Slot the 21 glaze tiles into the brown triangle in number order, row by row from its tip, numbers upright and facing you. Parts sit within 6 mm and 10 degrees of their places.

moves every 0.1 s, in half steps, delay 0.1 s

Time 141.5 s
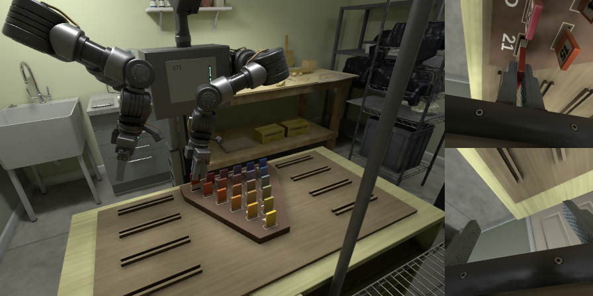C528 R420596405466594495515500401110e394496401 L471621425478597490540500408007e540530450

L500502500
L499506501
L499510501
L500514500499500501500
L501518501
L501520501
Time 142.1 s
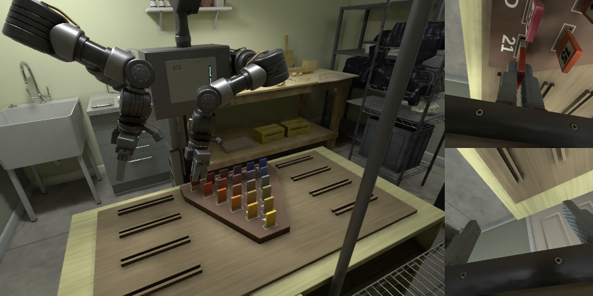C528 R420596405466594495515500401110e394496401 L470622425478597490540500408007e539532450

L500518500
L500510500500500500516
R500500500 L500504500
hold
L500502500
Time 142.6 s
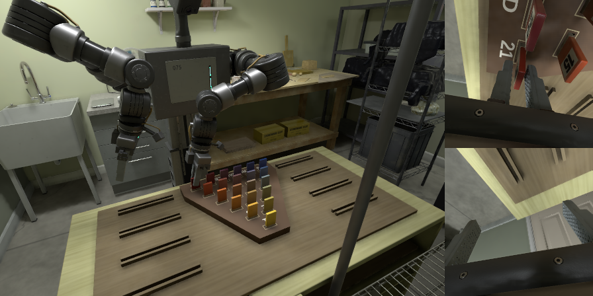C528 R420596405466594495515500401110e394496401 L470626425477597490540500408023e540534450

L500500500
L500490500
L500474500
L501452501
L504432504504496499500
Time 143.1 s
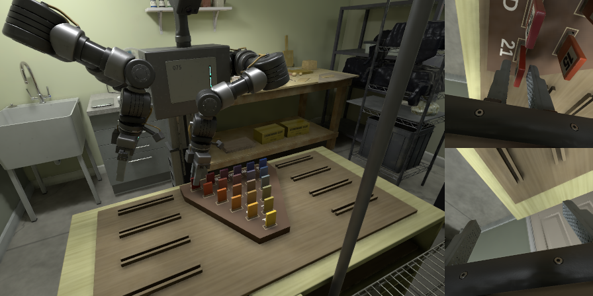C528 R420596405466594495515500401110e394496401 L470624425477597490540500408023e540533450

L510414513510486496500e500432508
L518406522514472492500e497424511
L527404535520456486500e491420514
L536406546526442481500e488422517
L544420552529432475500e475414521
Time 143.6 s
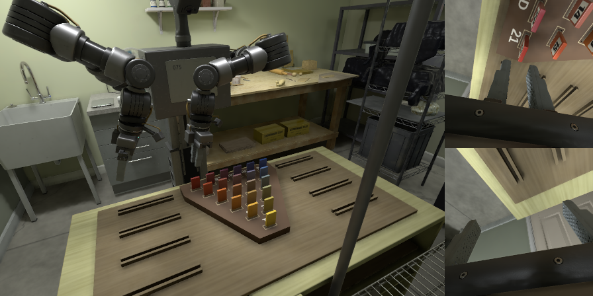C528 R420596405466594495515500401110e394496401 L474604429483598495555505417023e540518452

L547440555528430471500e468418522
L541464549523438472500e468434519
L532482539518452478500e477464511
L521494525512468486500
L512500513507482490540
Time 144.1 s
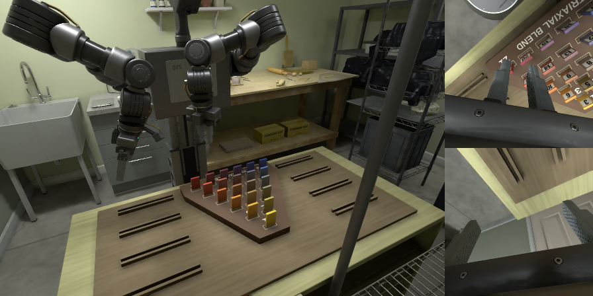C528 R420596405466594495515500401110e394496401 L483591440503599511590502456023e535501457

L506506506503492494540
L501510501501498499540
L499508501500500500540
L500504500500500500540
L500500500500500500540
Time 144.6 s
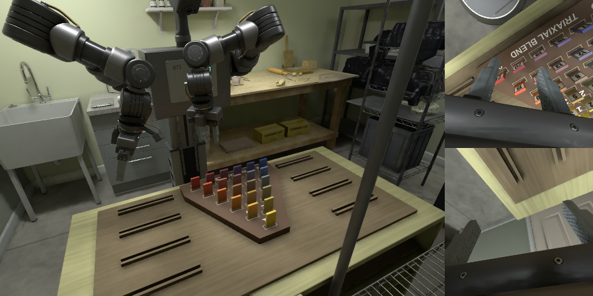C528 R420596405466594495515500401110e394496401 L485592442506599514593500464057e534502456

L500500500500500500539
hold
hold
hold
hold
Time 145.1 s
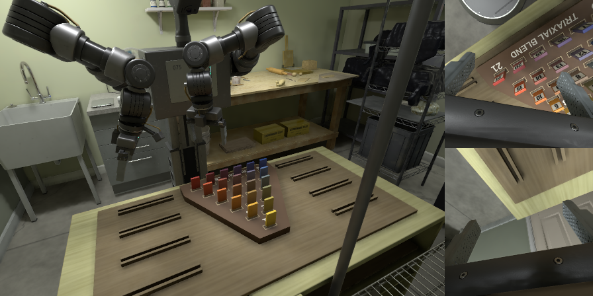C528 R420596405466594495515500401110e394496401 L485592442506599514593500464110e534502456

hold
hold
hold
hold
hold
